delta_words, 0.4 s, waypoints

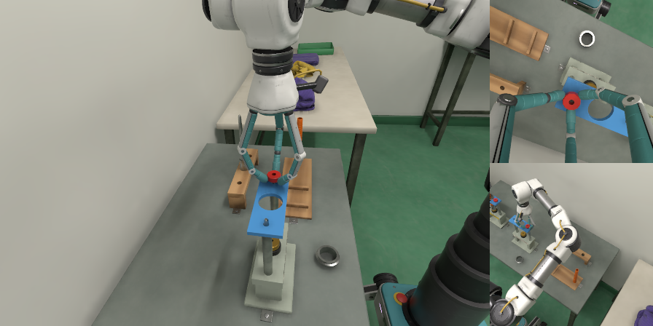R 34 312 399, 0 100 0, -30 0 -95, 22, tips 0 -17 199, 15 9 198, -15 8 199. Base. Camera 560, -4 57 82, 100 7 0

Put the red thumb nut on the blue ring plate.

R right 2 down 2 ccw 9 open 1t500499500i501500500m499500500
